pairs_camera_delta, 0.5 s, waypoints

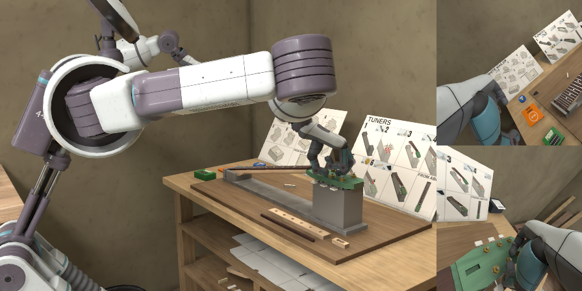R 331 90 1308, 10 98 19, 91 -1 -42, 6, tips 24 40 133, 26 77 136, 9 54 91. L -74 -214 1882, 4 97 23, -94 12 -33, 42, tips 22 -16 147, 21 -101 148, 9 -55 93. Base. Camera 566, -4 -97 -23

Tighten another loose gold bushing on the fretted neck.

R: position x=+4 y=-12 z=-3 rotation rx=-0.2 ry=-5.0 rz=-0.6 grip=+1 thumb thumb_x=+0 thumb_y=+0 thumb_z=+0 index index_x=+0 index_y=+0 index_z=+0 middle middle_x=+0 middle_y=+0 middle_z=+1 | L: position x=+0 y=+0 z=-1 rotation rx=+0.1 ry=+0.3 rz=-0.1 grip=-1 thumb thumb_x=-1 thumb_y=-1 thumb_z=+0 index index_x=+0 index_y=+0 index_z=+0 middle middle_x=+0 middle_y=+0 middle_z=-1 | base forward=+0 left=+0 turn_left=+0.0
